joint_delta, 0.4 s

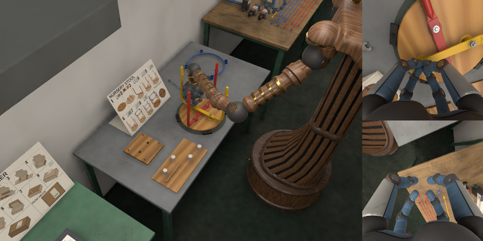R joints 83 87 -83 117 91 -98 98, 539 -486 388, 0 0 -100, 43 -90 0, 40, tips 0 -30 179, 30 0 179, 0 30 179, -29 0 178. L joints 58 56 -90 90 56 -89 49, 683 344 72, 0 0 -100, -95 -30 0, 6, tips 0 13 179, 14 0 180, 0 -13 179, -13 0 180. Torso joints 377. Base. Camera -42 1617 1579, 35 -55 -75, -84 -54 1

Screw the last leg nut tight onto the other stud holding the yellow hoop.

R500500500500500500500501i500500500m500500500r500500500 L500447557506442454855499t500500500i498499499m501501500r502499499 B500500500
